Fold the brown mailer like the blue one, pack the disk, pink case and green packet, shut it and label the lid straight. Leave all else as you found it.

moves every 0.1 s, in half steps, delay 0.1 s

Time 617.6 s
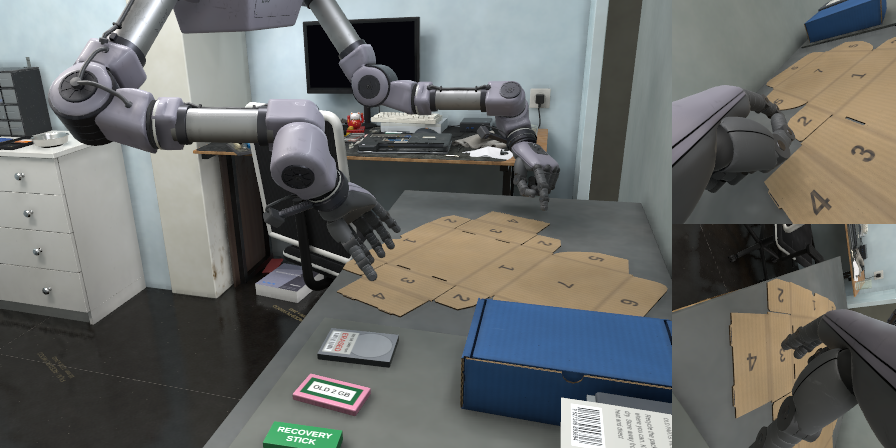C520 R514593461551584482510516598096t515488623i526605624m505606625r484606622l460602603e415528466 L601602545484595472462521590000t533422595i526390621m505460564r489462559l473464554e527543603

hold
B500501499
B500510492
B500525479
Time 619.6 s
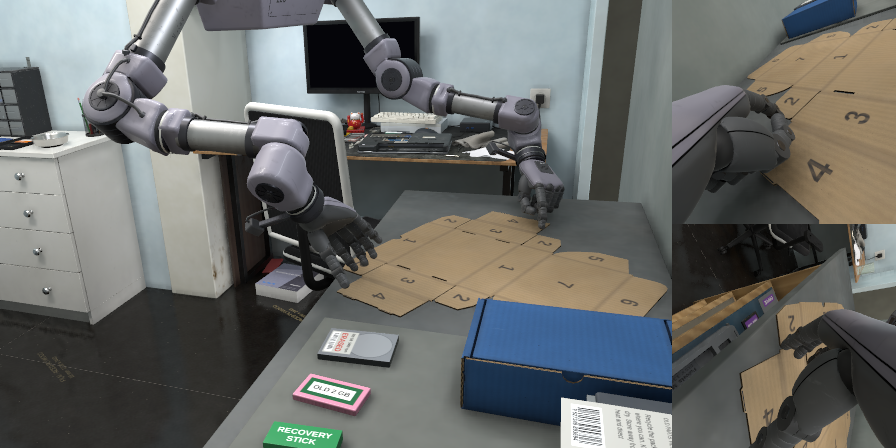C520 R507606476549584475523515596096t515488623i526605624m505606625r484606622l460602603e414537502 L604614547480595474474521594000t533422595i526390621m505460564r489462559l473464554e544540613

hold
Li500501501
hold
hold
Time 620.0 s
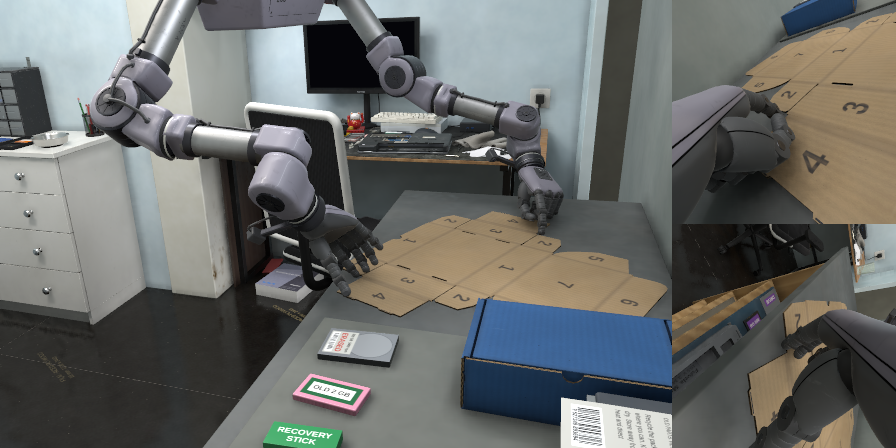C520 R507607476549584476523514596096t515488623i526606624m505606625r484606622l460602603e414537502 L604615546481594473474522594000t533422595i527389621m505460564r489462559l473464554e544540613

R504504499 L492502501
R510504500 L485502506
R507504505 L476502526
R500504512i500498501 L471502547
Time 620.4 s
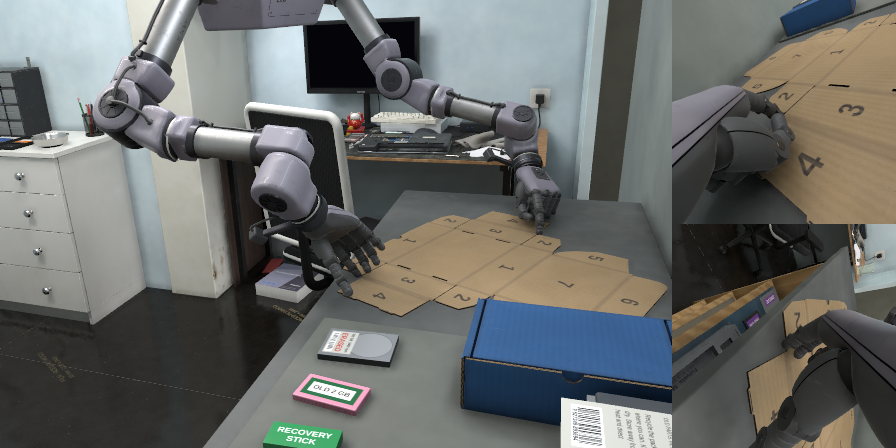C520 R508607476549584476523514596096t515488623i526606624m505606625r484606622l460602603e415538503 L601615548481594473474521594000t533422595i527389621m505460564r489462559l473464554e540543615

R494504515 L467504560
R494504515 L465504562i500503501
R493506517i500503499 L463502561
R493506519i501505498 L463502563
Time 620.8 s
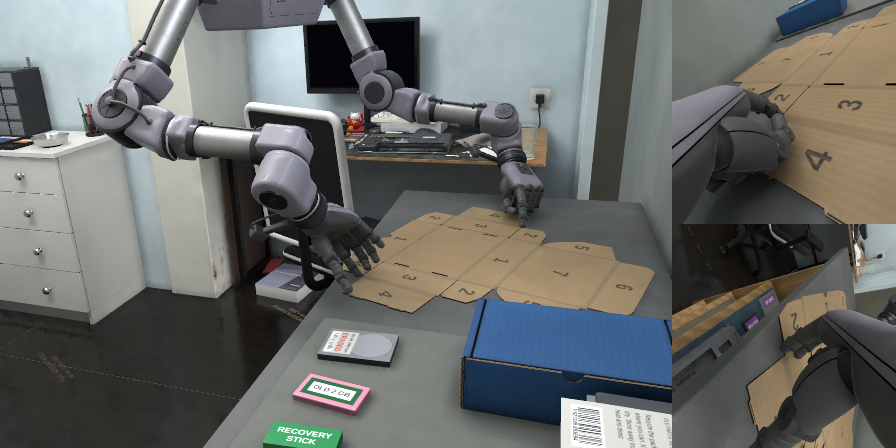C520 R507607478549584476523515596096t515488623i525600626m505606625r484606622l460602603e414538504 L595615560481595473474521594000t533422595i527389621m505460564r489462559l473464554e529551625

R493506519i501507498 L463504563i500503501
R495506519i501509497 L463504563i500503501
R495506519i501510497 L463502563
R497506519i501510496 L461502563i500504501
